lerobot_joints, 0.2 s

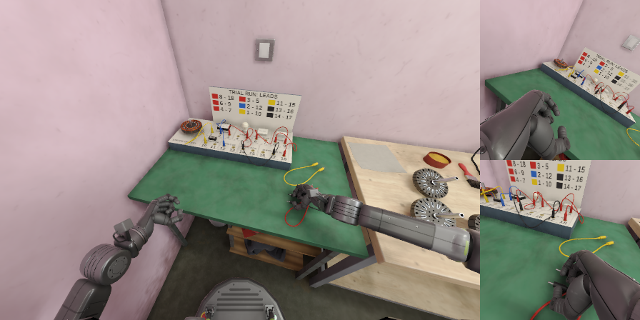R joints 43 67 -78 116 19 -35 101, 421 -221 867, 10 49 -86, 98 -21 0, 11, tips 18 28 106, 17 66 108, 6 43 74, -10 40 66, -22 39 60. L joints -31 24 8 137 36 -37 61, 342 196 962, 44 -77 -47, -87 -50 0, 11, tips 18 -28 106, 18 -66 108, 7 -43 74, -10 -40 66, -22 -39 59. Torso joints 364. Base. Head 0 45. Camera 72 -1 1458, 71 0 -71, 0 -100 0
{"right_j1.pos": 43.3, "right_j2.pos": 67.4, "right_j3.pos": -78.3, "right_j4.pos": 116.1, "right_j5.pos": 18.7, "right_j6.pos": -34.7, "right_j7.pos": 101.2, "right_grip.pos": 12, "right_thumb_x.pos": 17.7, "right_thumb_y.pos": 28.2, "right_thumb_z.pos": 106.5, "right_index_x.pos": 17.5, "right_index_y.pos": 65.9, "right_index_z.pos": 107.9, "right_middle_x.pos": 6.1, "right_middle_y.pos": 43.3, "right_middle_z.pos": 74.2, "right_ring_x.pos": -9.6, "right_ring_y.pos": 40.3, "right_ring_z.pos": 66.1, "right_little_x.pos": -21.6, "right_little_y.pos": 39.3, "right_little_z.pos": 59.5, "left_j1.pos": -31.3, "left_j2.pos": 23.6, "left_j3.pos": 7.6, "left_j4.pos": 137.5, "left_j5.pos": 35.6, "left_j6.pos": -37.3, "left_j7.pos": 61.2, "left_grip.pos": 12, "left_thumb_x.pos": 17.5, "left_thumb_y.pos": -28.5, "left_thumb_z.pos": 106.3, "left_index_x.pos": 17.5, "left_index_y.pos": -66.1, "left_index_z.pos": 108.1, "left_middle_x.pos": 6.5, "left_middle_y.pos": -43.3, "left_middle_z.pos": 73.9, "left_ring_x.pos": -9.9, "left_ring_y.pos": -39.9, "left_ring_z.pos": 66.2, "left_little_x.pos": -21.5, "left_little_y.pos": -39.4, "left_little_z.pos": 59.4, "t1.pos": 363.7, "forward.pos": 0.0, "left.pos": 0.0, "turn_left.pos": 0.0, "pan.pos": 0.0, "tilt.pos": 44.9}

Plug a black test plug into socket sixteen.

{"right_j1.pos": 40.7, "right_j2.pos": 65.8, "right_j3.pos": -77.3, "right_j4.pos": 114.9, "right_j5.pos": 15.1, "right_j6.pos": -35.3, "right_j7.pos": 103.9, "right_grip.pos": 12, "right_thumb_x.pos": 17.7, "right_thumb_y.pos": 28.3, "right_thumb_z.pos": 107.0, "right_index_x.pos": 17.3, "right_index_y.pos": 66.0, "right_index_z.pos": 107.9, "right_middle_x.pos": 6.1, "right_middle_y.pos": 43.2, "right_middle_z.pos": 73.9, "right_ring_x.pos": -9.6, "right_ring_y.pos": 40.3, "right_ring_z.pos": 66.1, "right_little_x.pos": -21.4, "right_little_y.pos": 39.4, "right_little_z.pos": 59.5, "left_j1.pos": -31.2, "left_j2.pos": 23.6, "left_j3.pos": 7.6, "left_j4.pos": 137.5, "left_j5.pos": 35.6, "left_j6.pos": -37.3, "left_j7.pos": 61.2, "left_grip.pos": 12, "left_thumb_x.pos": 17.5, "left_thumb_y.pos": -28.4, "left_thumb_z.pos": 106.3, "left_index_x.pos": 17.9, "left_index_y.pos": -66.5, "left_index_z.pos": 107.8, "left_middle_x.pos": 6.5, "left_middle_y.pos": -43.3, "left_middle_z.pos": 74.0, "left_ring_x.pos": -9.9, "left_ring_y.pos": -39.8, "left_ring_z.pos": 66.2, "left_little_x.pos": -21.5, "left_little_y.pos": -38.7, "left_little_z.pos": 59.3, "t1.pos": 363.7, "forward.pos": 0.1, "left.pos": 0.1, "turn_left.pos": 0.0, "pan.pos": -0.1, "tilt.pos": 44.9}
